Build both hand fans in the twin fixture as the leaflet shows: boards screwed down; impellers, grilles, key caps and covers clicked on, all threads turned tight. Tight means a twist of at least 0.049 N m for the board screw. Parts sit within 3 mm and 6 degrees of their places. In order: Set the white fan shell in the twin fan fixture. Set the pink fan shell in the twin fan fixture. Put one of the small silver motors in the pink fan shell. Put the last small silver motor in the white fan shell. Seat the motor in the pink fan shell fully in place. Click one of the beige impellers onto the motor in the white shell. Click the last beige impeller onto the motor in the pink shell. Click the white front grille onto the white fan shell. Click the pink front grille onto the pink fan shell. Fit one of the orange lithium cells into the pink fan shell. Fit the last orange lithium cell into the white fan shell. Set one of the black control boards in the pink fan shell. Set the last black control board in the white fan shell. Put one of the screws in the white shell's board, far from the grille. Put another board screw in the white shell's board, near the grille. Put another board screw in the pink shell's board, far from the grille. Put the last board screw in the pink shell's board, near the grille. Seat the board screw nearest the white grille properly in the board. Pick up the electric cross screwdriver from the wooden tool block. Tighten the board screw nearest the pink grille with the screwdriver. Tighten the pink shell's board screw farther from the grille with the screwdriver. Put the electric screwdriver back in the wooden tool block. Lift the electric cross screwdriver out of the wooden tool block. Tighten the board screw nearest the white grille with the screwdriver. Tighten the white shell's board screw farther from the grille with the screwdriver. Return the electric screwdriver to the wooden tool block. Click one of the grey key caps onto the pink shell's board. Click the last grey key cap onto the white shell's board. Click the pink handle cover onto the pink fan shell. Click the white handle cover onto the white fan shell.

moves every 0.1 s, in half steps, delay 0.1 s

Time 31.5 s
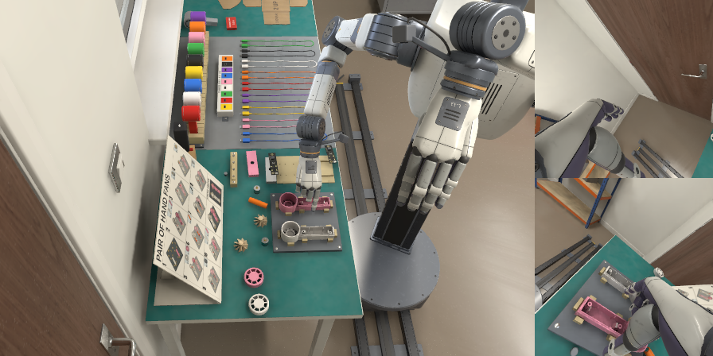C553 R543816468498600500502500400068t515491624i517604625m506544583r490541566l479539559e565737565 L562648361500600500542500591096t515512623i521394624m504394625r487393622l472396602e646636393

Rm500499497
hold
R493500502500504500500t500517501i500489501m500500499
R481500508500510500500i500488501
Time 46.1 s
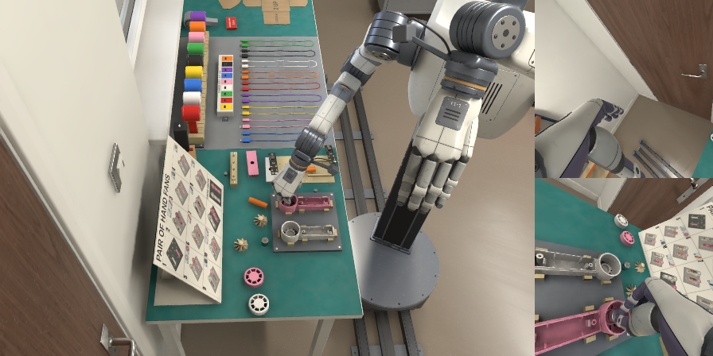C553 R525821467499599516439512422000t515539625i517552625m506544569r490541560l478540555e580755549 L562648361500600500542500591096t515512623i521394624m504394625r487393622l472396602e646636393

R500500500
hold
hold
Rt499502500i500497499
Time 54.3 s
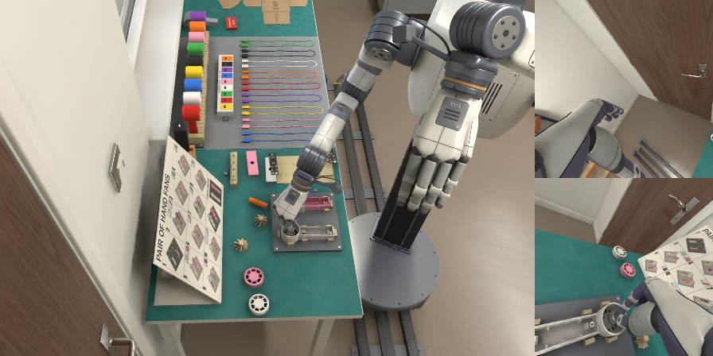C553 R527818441501600499439500421000t516541624i516555626m506544569r490541561l479540555e577763535 L562648361500600500542500591096t515512623i521394624m504394625r487393622l472396602e646636393

R500512500
R500512500
R500512500
R500512500
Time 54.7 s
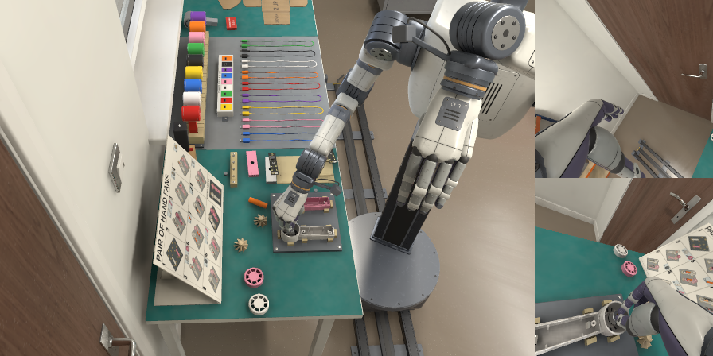C553 R527821441501600499439500421000t516541624i516555626m506544569r490541561l479540555e577763534 L562648361500600500542500591096t515512623i521394624m504394625r487393622l472396602e646636393

R500512500
R500512500
R500512500
R500512500
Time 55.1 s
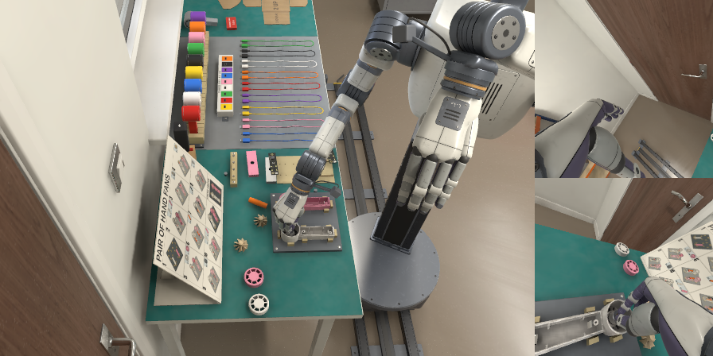C553 R527823441501600499439500421000t516541624i516555626m506544569r490541561l479540555e577764534 L562648361500600500542500591096t515512623i521394624m504394625r487393622l472396602e646636393

R500514500e490498502
R500514500
R500500500e503500500
Re508502496
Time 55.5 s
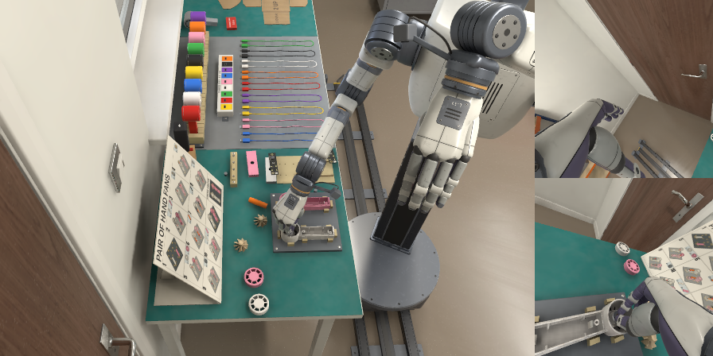C553 R527824441501600499439499421000t515540625i516554626m506544569r490541561l479540555e576763534 L562647362500600500542500591096t515512623i521394624m504394625r487393622l472396602e646636393

hold
hold
hold
hold
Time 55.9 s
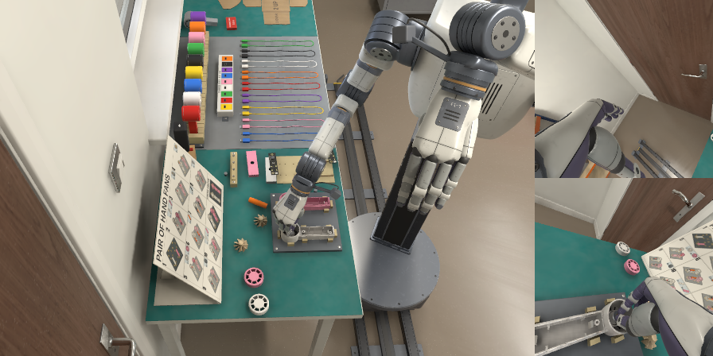C553 R527824441501600499439500421000t515540625i516554626m506544569r490541561l479540555e577764534 L562648361500600500542500591096t515512623i521394624m504394625r487393622l472396602e646636393

R499500502t501505499i501496499
R499498502t500502500i500499500
Rt500499500i500501500
R500494500t500496500i500503500
R500486500i500503499
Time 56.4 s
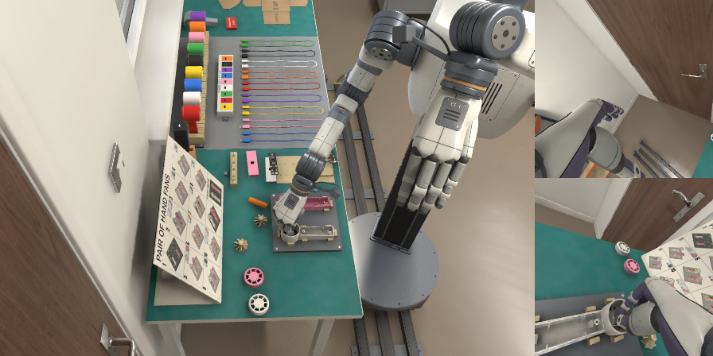C553 R527824441501600499439500421000t515540625i516556626m506544569r490541561l479540555e577763534 L562648361500600500542500591096t515512623i521394624m504394625r487393622l472396602e646636393

R500474500t500497500
R500462500t500498500m500500502r500500502l500500501
R500454500r500499503l500499503
R500458500m500500502
